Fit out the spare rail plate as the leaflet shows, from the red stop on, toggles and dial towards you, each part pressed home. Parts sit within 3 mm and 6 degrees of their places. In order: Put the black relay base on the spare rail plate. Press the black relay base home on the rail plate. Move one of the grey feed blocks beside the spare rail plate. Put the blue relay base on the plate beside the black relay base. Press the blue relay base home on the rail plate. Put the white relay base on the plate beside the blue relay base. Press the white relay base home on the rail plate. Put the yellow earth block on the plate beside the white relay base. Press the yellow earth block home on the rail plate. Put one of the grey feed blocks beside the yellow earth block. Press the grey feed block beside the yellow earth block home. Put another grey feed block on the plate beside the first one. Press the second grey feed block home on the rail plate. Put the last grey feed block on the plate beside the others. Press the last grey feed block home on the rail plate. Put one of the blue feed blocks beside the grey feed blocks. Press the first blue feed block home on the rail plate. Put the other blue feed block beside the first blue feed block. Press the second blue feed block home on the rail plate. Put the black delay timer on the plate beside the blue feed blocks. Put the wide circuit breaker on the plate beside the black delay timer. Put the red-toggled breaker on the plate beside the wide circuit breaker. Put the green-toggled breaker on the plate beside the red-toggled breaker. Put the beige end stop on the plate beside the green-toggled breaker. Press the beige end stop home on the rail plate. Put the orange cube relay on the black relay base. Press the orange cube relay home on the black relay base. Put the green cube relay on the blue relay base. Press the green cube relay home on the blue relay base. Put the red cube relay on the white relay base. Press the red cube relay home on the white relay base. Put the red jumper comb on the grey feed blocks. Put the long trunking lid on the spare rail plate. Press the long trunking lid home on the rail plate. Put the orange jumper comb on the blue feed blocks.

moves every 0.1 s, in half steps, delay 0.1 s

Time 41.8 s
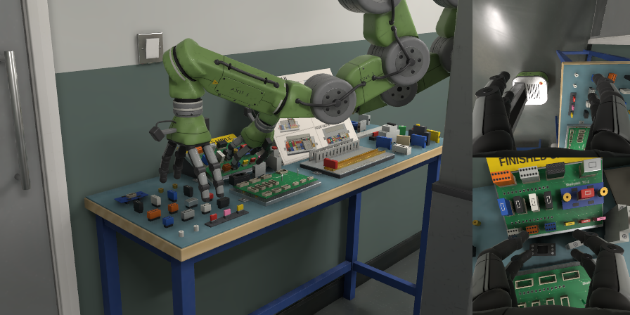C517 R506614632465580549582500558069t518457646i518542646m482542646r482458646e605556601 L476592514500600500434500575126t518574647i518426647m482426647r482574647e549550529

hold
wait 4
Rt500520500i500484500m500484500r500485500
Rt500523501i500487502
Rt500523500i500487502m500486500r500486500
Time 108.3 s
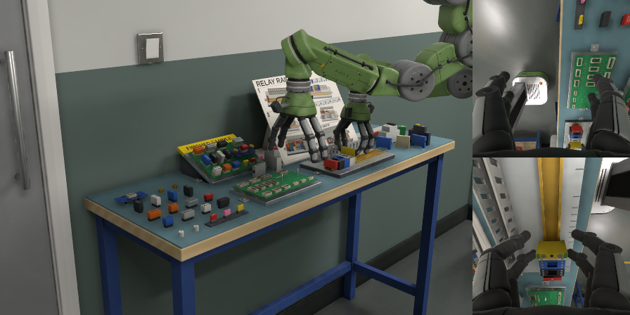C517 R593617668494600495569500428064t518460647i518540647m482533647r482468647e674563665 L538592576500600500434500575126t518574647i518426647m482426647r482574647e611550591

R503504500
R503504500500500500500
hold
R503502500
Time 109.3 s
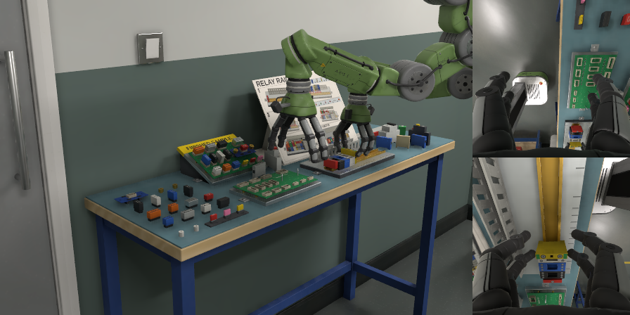C517 R593618668494600495569500427064t518460647i518540647m482538647r482462647e674564665 L538592576500600500434500575126t518574647i518426647m482426647r482574647e611550591

Rm500499500r500501500
Rm500496500r500504500
hold
hold
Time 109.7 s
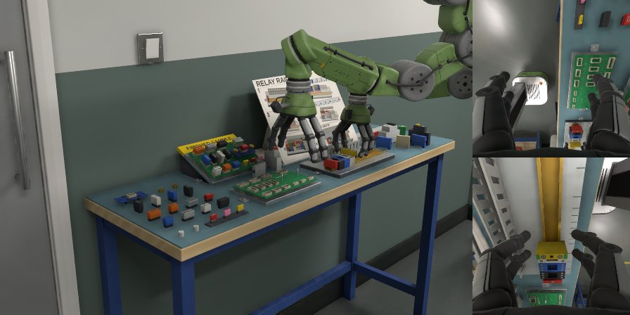C517 R593619668494600495569501427064t518460647i518540647m482543647r482457647e674564665 L538592576500600500434500575126t518574647i518426647m482426647r482574647e611550591

hold
Rm500499500
hold
R504498501
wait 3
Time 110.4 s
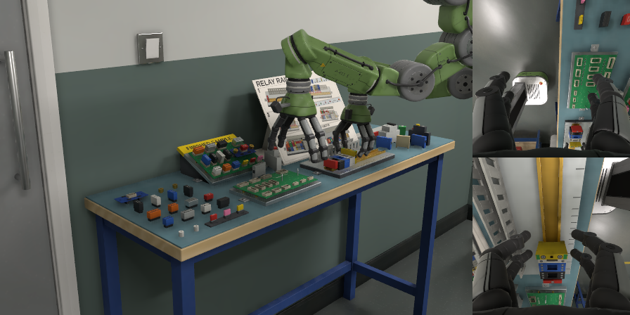C517 R594618668494600495569501427064t518460647i518540647m482541647r482458647e674564665 L538592576500600500434500575126t518574647i518426647m482426647r482574647e611550591

R503474500t500506500i500494500m500495500r500506500
R503452500t500511500i500489500m500489500r500511500
R501458499t500512500i500488500m500488500r500512500
Rt500513500i500488500m500488500r500512500
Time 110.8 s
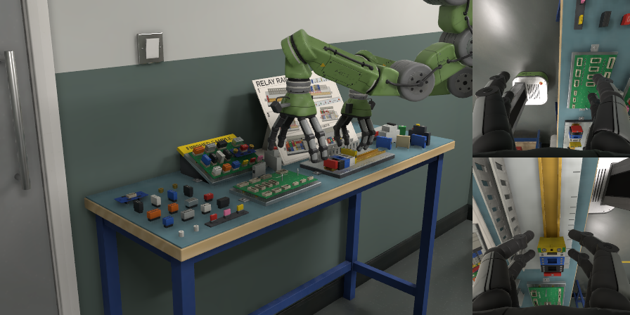C517 R594613668493600495569501427049t518468647i518533647m482535647r482465647e674563665 L538592576500600500434500575126t518574647i518426647m482426647r482574647e611550591

Rt500506500i500495500m500489500r500511500
Rt500505500i500495500m500494500r500506500
R503502500t500502499m500498499r500502499
Rt500508498i500489497m500491497r500509497
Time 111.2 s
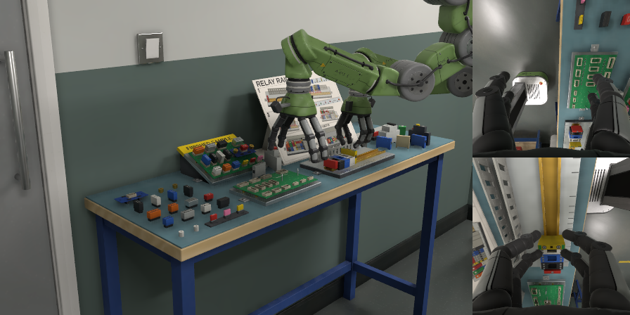C517 R593612668494600495569501427031t518477647i518525647m482524647r482476647e674562665 L538592576500600500434500575126t518574647i518426647m482426647r482574647e611550591

Rt500501500i500497500m500498500r500502500
hold
R503500500499502501500t500497501i500503501
hold
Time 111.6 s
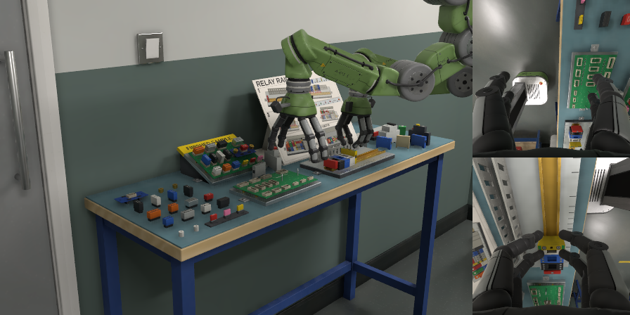C517 R594612668494600495569501427025t518479647i518520646m482521647r482479646e674562665 L538592576500600500434500575126t518574647i518426647m482426647r482574647e611550591

R503504500
R501506501
R503512500
R503516500
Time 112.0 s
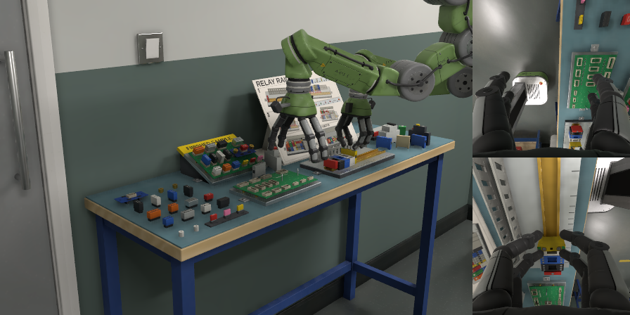C517 R593613668493600494568500427027t518479647i518522646m482521647r482479647e674562665 L538592576500600500434500575126t518574647i518426647m482426647r482574647e611550591

R504518498
R506526500
R507530501
R507534501r500499501
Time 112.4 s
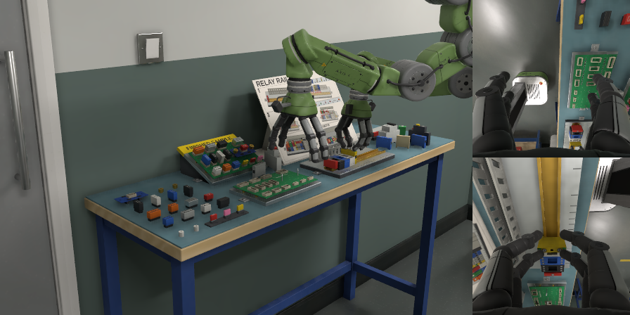C517 R593615667492599494568501427027t518479647i518522646m482522645r482479646e674563665 L539591576499600500434500575126t518574647i518426647m482426647r482574647e611550591

hold
R506532500r500499502
Rm500500503
hold
R506528500t500496500i500504500m500503504r500495503
R503512500t500490500i500509500m500511504r500488503
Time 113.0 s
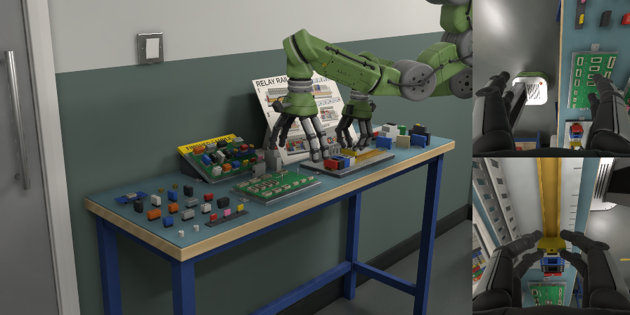C517 R593615668491599493568501427027t518479647i518522646m482522645r482479645e675563666 L539591576499600500434500575126t518574647i518426647m482426647r482574647e611550591

R503494503t500486500i500514500m500519503r500480502
R507484513504504496500t500484500i500517500m500529502r500471501
R516478526503510497500t500487500i500514500m500530500r500475499
R528480551503520497500m500510499r500492499
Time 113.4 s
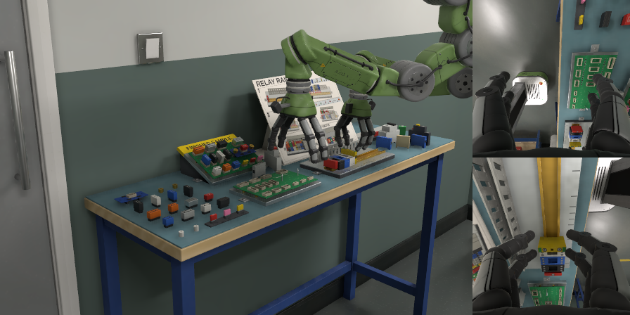C517 R594614669493600494567500426054t518464647i518535647m482537648r482461648e674563666 L538592576500600500434500575126t518574647i518426647m482426647r482574647e611550591

R542490575503528497500m500498499r500502499
R551496597503536497500m500493499r500506500
R554500609501540496500
R555500617503544494500
